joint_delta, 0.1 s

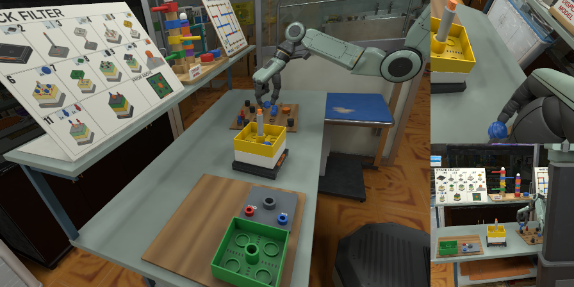R joints 4 17 96 27 -87 -44, 637 71 139, 0 0 -100, 71 71 0, 13, tips 19 34 149, 20 79 150, 8 54 76, -13 52 68. Torso joints 796. Base. Camera 316 914 494, 50 -70 -50, -85 -52 -12

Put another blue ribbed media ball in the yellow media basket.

R445497531477496558487t500507498i501492498m500500501r500500500
